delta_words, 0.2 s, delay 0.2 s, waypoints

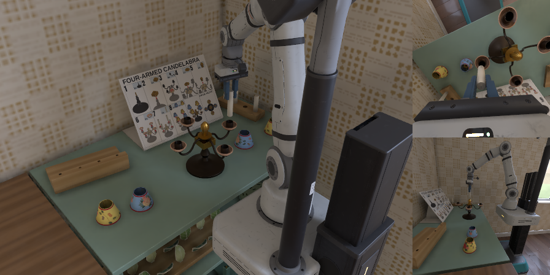R 85 661 1243, 0 100 1, -91 0 -42, 20. Base. Camera 928, 0 56 83, 100 1 0

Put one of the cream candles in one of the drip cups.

R left 2 down 9 near 6 cw 1 close 4 B501500500
